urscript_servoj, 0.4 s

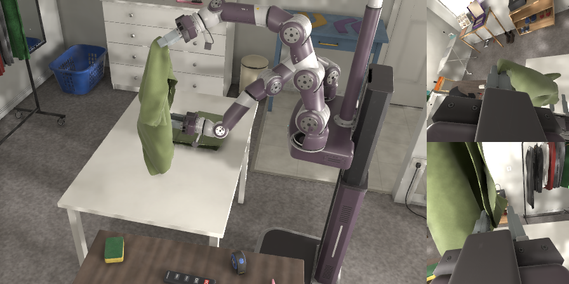R joints -45 57 49 29 41 -61 -27, 628 196 314, 98 17 11, 17 -98 0, 35. L joints -6 15 -2 81 -58 48 20, 601 273 673, 71 55 -44, 14 -72 -68, 4. Torso joints 808. Base. Camera 26 1530 1264, 23 -77 -59, -95 -31 3
servoj([-0.7816, 0.9944, 0.8612, 0.5111, 0.7085, -1.0568, -0.4730]) # right
rq_move(160) # right
servoj([-0.1081, 0.2605, -0.0427, 1.4104, -1.0083, 0.8343, 0.3537]) # left
rq_move(243) # left
set_torso([0.808])
set_base([0.000, 0.000, 0.0000])

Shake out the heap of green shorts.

servoj([-0.7706, 1.0494, 0.8008, 0.4805, 0.7293, -1.0317, -0.5054]) # right
servoj([-0.1093, 0.2579, -0.0419, 1.4129, -1.0141, 0.8334, 0.3611]) # left
rq_move(246) # left
